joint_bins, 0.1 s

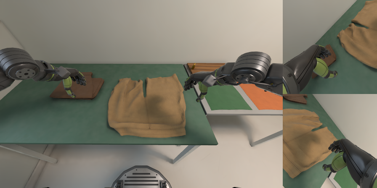R joints 99 72 -90 128 -105 65 -141, 428 -232 950, -1 -1 -100, 93 36 -1, 60, tips 15 9 124, 21 84 126, 4 85 125, -13 85 121, -28 87 109. L joints 90 76 -80 123 72 -69 40, 450 290 956, 1 0 -100, -98 18 -1, 65, tips 15 -7 125, 21 -86 126, 4 -87 125, -12 -87 121, -27 -89 109. Torso joints 344. Base. Head 0 48. Camera 100 0 1311, 67 0 -74, 0 -100 0

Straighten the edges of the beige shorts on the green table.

128 128 128 128 128 128 128 160 128 128 128 128 128 128 128 128 128 128 128 128 128 128 128 128 128 128 128 128 128 128 170 135 124 129 128 123 127 128 126 128 128 128 128 128 128 128 128 128 128 128 128 128
